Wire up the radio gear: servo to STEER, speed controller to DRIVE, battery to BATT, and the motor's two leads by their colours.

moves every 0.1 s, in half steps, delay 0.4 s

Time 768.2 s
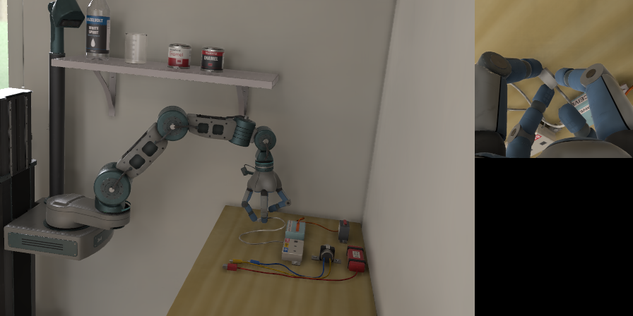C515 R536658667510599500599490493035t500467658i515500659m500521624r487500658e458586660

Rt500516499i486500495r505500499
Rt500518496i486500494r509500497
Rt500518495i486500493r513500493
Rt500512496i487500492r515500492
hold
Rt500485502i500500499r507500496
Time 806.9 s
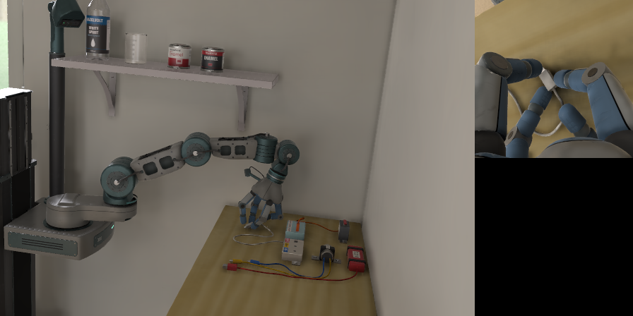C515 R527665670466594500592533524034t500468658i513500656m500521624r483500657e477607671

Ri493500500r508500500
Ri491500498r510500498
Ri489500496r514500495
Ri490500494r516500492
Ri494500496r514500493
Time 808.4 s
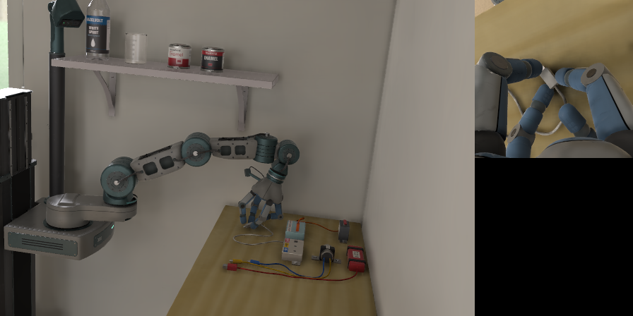C515 R527665670466594500592533524034t500468658i515500658m500521624r486500658e477607671

Ri492500498r511500497
Ri489500496r513500495
Ri486500493r515500493
Rr515500492
hold
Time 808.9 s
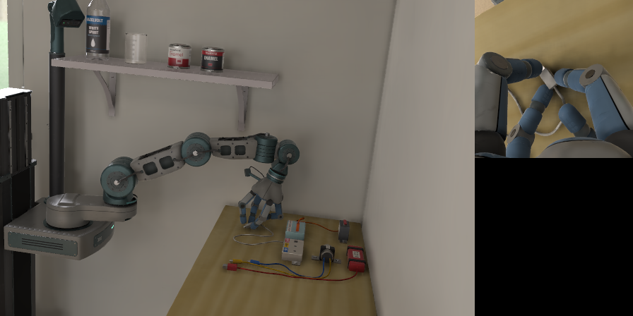C515 R527665670467594500592533524034t500468658i515500659m500521624r486500659e477607671

hold
hold
R500496500
R502490502500502498500
R506482499499508488500
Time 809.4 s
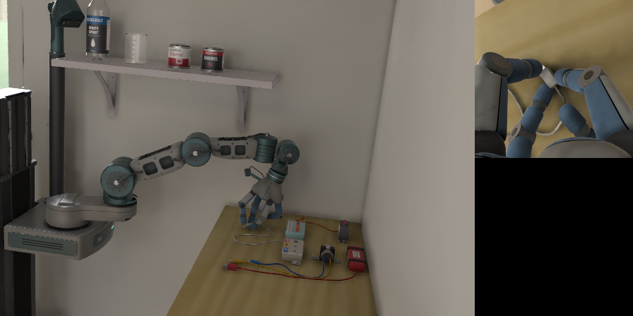C515 R527665670466594500592533523034t500468658i515500660m500521624r487500659e477607671

R510474499498514478500
R514472497499516472500
R520476496499518470500
R522480496497518470500
R522482500495518470500
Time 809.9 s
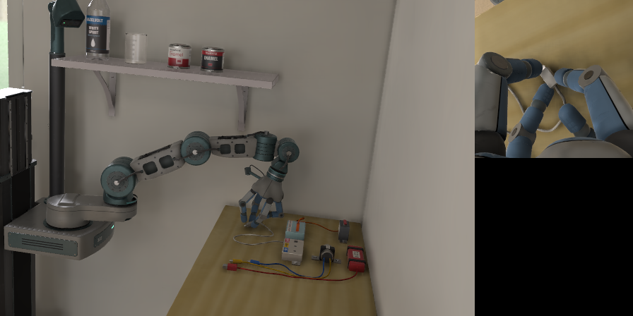C515 R528662670472596500594528520034t500468658i515500660m500521624r487500659e474601672

R522488496495518470500
R521490494495518470500
R518494496496514476500
R514496499496508484500
R508498497499504492500
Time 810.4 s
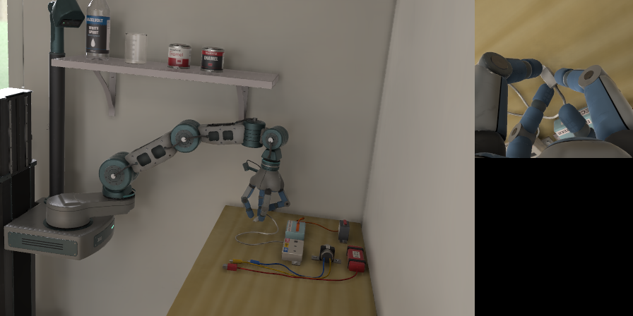C515 R535656669498600502600502504034t500468658i515500660m500521624r487500659e467604685

R502500500500502498500
hold
hold
R500500500t500510500i496500497r502500498
Rt500516500i495500496r502500497
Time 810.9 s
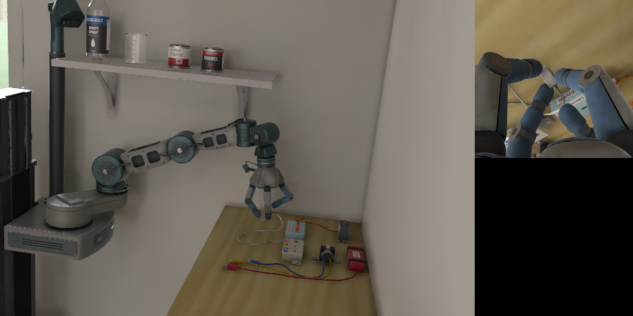C515 R539655668514599500599486494034t500468658i515500660m500521624r487500659e465611689

Ri494500496r502500497
Rt500508499i491500495r506500496
Ri490500494r510500495
Rt500504499i488500494r514500494
Rt500505498i487500494r515500493
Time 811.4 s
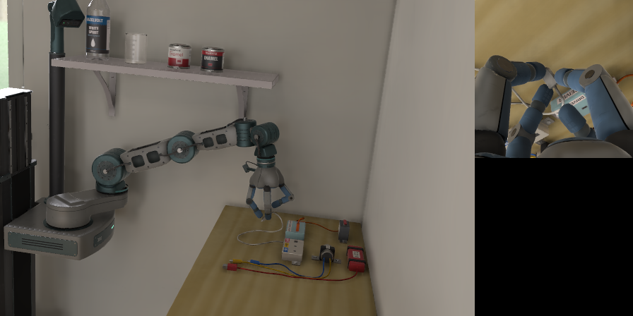C515 R538655668514599499599486494022t500479658i514500658m500521624r485500659e465611689

hold
hold
R507494487493502493500
R514488475488504485500
R515484468486504481500
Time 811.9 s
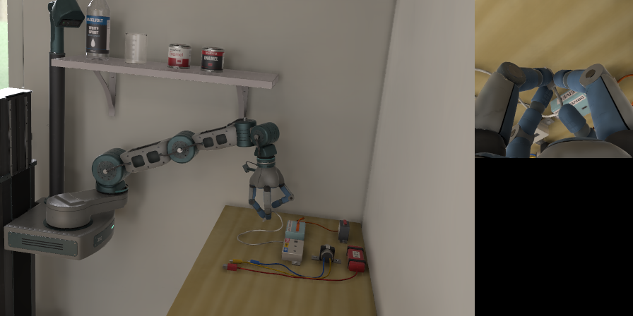C515 R538655668514599499599486494017t500485657i513500658m500521624r485500658e465611689

R517486470486504481500
R519490484490504483500
R520492498494502482500
R531492507494500477500e489548511
R541490510491500469500
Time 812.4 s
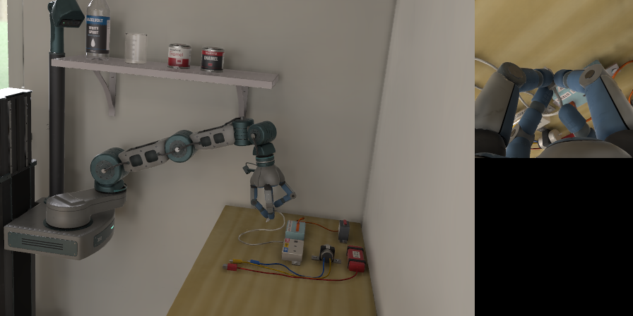C515 R542653663524597492597476494017t500485657i513500658m500521624r485500658e462611690

R545492512490498465500
R549498511492498465500
R547504511495498466500e468518505
R547514509495498474500e484510506
R536516502498498484500e492504501
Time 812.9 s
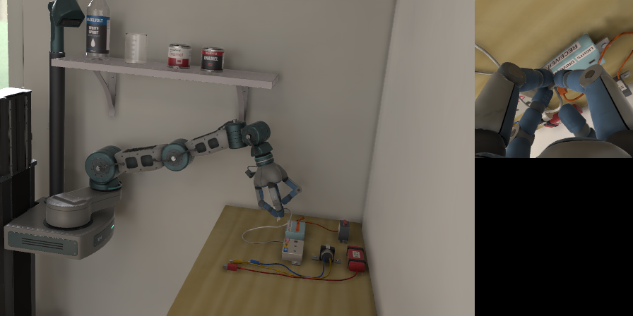C515 R550650663544588484589455495017t500485657i513500658m500521624r485500658e459623692

R524514498
R510512497500500498500e500494498
R504514502e496494502
Re498492502
hold
